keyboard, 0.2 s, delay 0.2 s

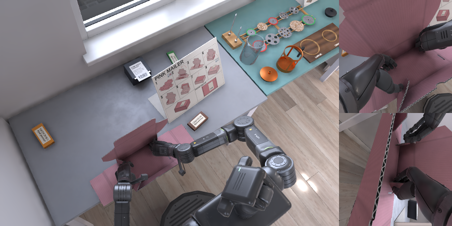R 6 1408 508, -12 79 60, -99 -3 -16, 0, tips 14 45 121, 22 57 125, 4 57 124, -12 57 121, -28 56 110. L -105 1369 359, 31 94 14, 44 -1 -90, 58, tips 14 -11 124, 21 -84 125, 4 -84 125, -12 -85 122, -28 -87 109. Base. Camera 1428, 4 89 45, 100 -5 0

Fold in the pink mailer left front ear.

L> a22 r20 s13 i4 q2 j3 z3 thumb 0 2 0 middle 0 -1 0 ring 0 -1 0 little 0 -1 0
